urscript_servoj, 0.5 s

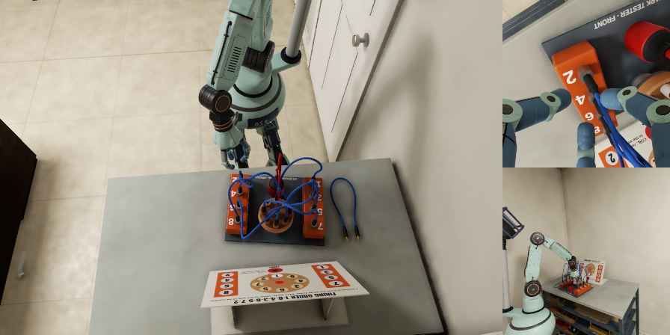R joints 49 2 129 36 39 -86, 297 -238 160, 31 6 -95, 93 17 32, 32, tips 0 -24 147, 21 12 147, -21 12 147. Torso joints 272. Base. Camera 875 -464 1213, -44 22 -87, 45 89 0
servoj([0.8481, 0.0376, 2.2507, 0.6308, 0.6832, -1.4928])
rq_move(198)
set_thumb([0.000, -0.024, 0.147])
set_index([0.021, 0.012, 0.147])
set_middle([-0.021, 0.012, 0.147])
set_torso([0.272])
set_base([0.000, 0.000, 0.0000])

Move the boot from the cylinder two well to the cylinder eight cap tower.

servoj([0.8148, 0.0802, 2.2420, 0.6553, 0.6421, -1.4954])
rq_move(197)
set_thumb([0.000, -0.025, 0.147])
